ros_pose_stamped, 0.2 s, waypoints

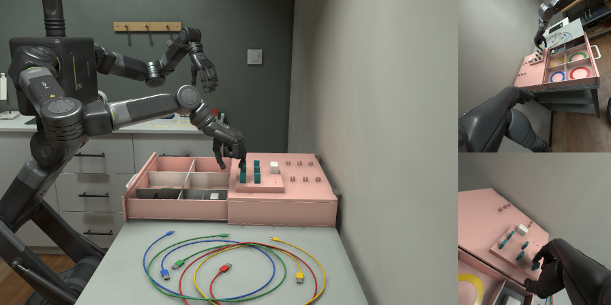R 603 -315 950, 10 0 -100, 100 -2 10, 21, tips 15 22 125, 15 71 125, 7 44 72, -10 40 64, -22 40 59. L 457 214 1085, 0 0 -100, -57 82 0, 96, tips 15 12 123, 21 -106 124, 4 -106 125, -13 -107 122, -28 -104 102. Base. Camera 641 -1363 1324, -4 95 -31, 100 4 0
right_pose: {position: {x: 0.6033, y: -0.3151, z: 0.9500}, orientation: {x: 0.712, y: 0.701, z: 0.033, w: 0.035}}
right_gripper: {position: 0.0207}
right_thumb: {thumb_x: 0.0151, thumb_y: 0.0218, thumb_z: 0.1246}
right_index: {index_x: 0.0151, index_y: 0.0712, index_z: 0.1254}
right_middle: {middle_x: 0.0065, middle_y: 0.0439, middle_z: 0.0720}
right_ring: {ring_x: -0.0101, ring_y: 0.0400, ring_z: 0.0638}
right_little: {little_x: -0.0217, little_y: 0.0396, little_z: 0.0586}
left_pose: {position: {x: 0.4573, y: 0.2136, z: 1.0854}, orientation: {x: -0.299, y: 0.954, z: 0.000, w: 0.000}}
left_gripper: {position: 0.0960}
left_thumb: {thumb_x: 0.0150, thumb_y: 0.0120, thumb_z: 0.1231}
left_index: {index_x: 0.0211, index_y: -0.1056, index_z: 0.1242}
left_middle: {middle_x: 0.0040, middle_y: -0.1062, middle_z: 0.1253}
left_ring: {ring_x: -0.0126, ring_y: -0.1069, ring_z: 0.1215}
left_little: {little_x: -0.0282, little_y: -0.1044, little_z: 0.1022}
base: {forward: 0.0000, left: 0.0000, turn_left: 0.000}

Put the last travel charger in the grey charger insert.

right_pose: {position: {x: 0.6525, y: -0.2883, z: 0.9565}, orientation: {x: 0.711, y: 0.702, z: 0.028, w: 0.031}}
right_gripper: {position: 0.0198}
right_thumb: {thumb_x: 0.0150, thumb_y: 0.0221, thumb_z: 0.1246}
right_index: {index_x: 0.0149, index_y: 0.0706, index_z: 0.1254}
right_middle: {middle_x: 0.0065, middle_y: 0.0439, middle_z: 0.0734}
right_ring: {ring_x: -0.0101, ring_y: 0.0400, ring_z: 0.0659}
right_little: {little_x: -0.0215, little_y: 0.0397, little_z: 0.0587}
left_pose: {position: {x: 0.4578, y: 0.2138, z: 1.0851}, orientation: {x: -0.299, y: 0.954, z: -0.001, w: 0.000}}
base: {forward: 0.0000, left: -0.0001, turn_left: 0.000}
